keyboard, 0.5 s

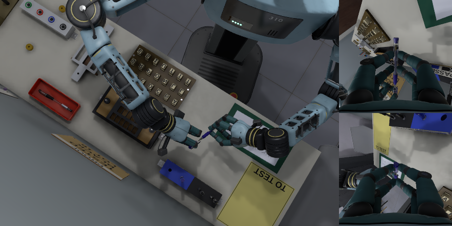R 70 1002 30, 61 74 -30, -70 67 24, 3, tips 18 -8 131, 19 11 131, -19 6 130, -19 -4 130. L 148 1063 71, -71 67 24, 22 52 -82, 3, tips 19 10 130, 19 -9 130, -19 -9 131, -19 10 130. Base. Camera 1186, -1 99 11, 100 1 0

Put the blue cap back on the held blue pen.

R> d13 f10 w10 x3 thumb 0 5 -5 index -1 -4 -7 middle 0 -4 -7 ring 0 4 -7 L> f1 i1 l1 x3 thumb 0 -3 -3 index 0 5 -6 middle 0 5 -7 ring 0 -4 -6
